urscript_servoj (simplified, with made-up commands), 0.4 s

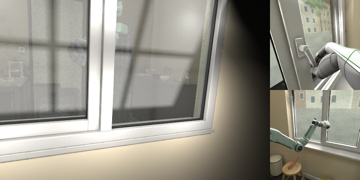R joints -17 42 99 4 -68 46, 813 286 1087, 45 65 -60, 89 -31 34, 2, tips 21 43 148, 28 60 148, 6 68 148, -15 63 144. Torso joints 487. Camera 1540 811 1102, -92 -35 -17, -36 93 6
servoj([-0.2953, 0.7394, 1.7323, 0.0681, -1.1843, 0.8063])
rq_move(250)
set_thumb([0.021, 0.043, 0.148])
set_index([0.028, 0.060, 0.148])
set_middle([0.006, 0.068, 0.148])
set_ring([-0.015, 0.063, 0.144])
set_torso([0.487])

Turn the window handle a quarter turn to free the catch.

servoj([-0.2845, 0.7286, 1.7262, 0.0144, -1.0204, 0.5680])
rq_move(255)
set_thumb([0.023, 0.078, 0.132])
set_index([0.026, 0.048, 0.142])
set_middle([0.006, 0.062, 0.145])
set_ring([-0.015, 0.061, 0.143])
